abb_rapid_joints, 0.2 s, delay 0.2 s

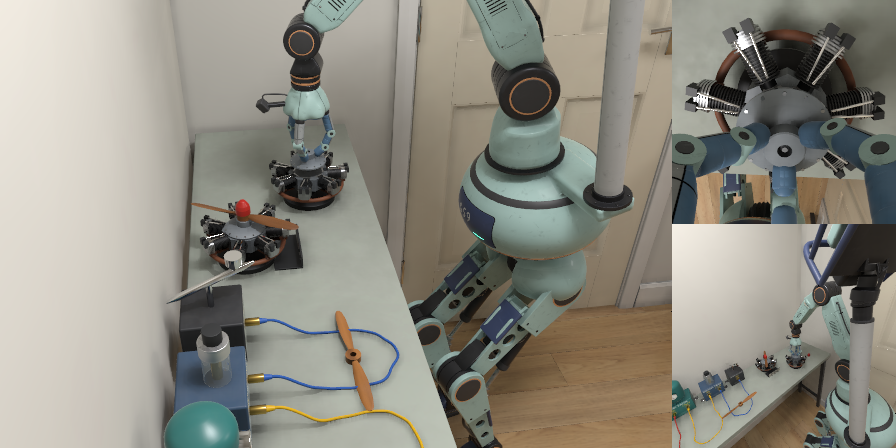R joints 22 14 116 6 41 102, 373 -157 915, 0 0 -100, -62 -78 0, 24, tips 0 -20 146, 18 10 146, -17 10 146. Torso joints 230. Base. Camera 762 1075 1618, -28 -77 -57, -94 35 0
MoveAbsJ [22.2,14.2,115.7,5.7,41.4,102.5], vmax, fine, tool0;
g_MoveTo 23.8;
Set_thumb [0.0,-19.7,145.6];
Set_index [18.0,9.9,145.5];
Set_middle [-16.8,9.9,145.5];
Set_torso [230.0];
Set_base [0.0,0.0,0.0];

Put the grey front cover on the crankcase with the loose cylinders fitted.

MoveAbsJ [22.1,15.3,116.2,5.9,39.8,102.3], vmax, fine, tool0;
g_MoveTo 9.0;
Set_thumb [0.0,-8.0,140.3];
Set_index [3.6,2.3,138.5];
Set_middle [-2.7,-0.1,137.5];
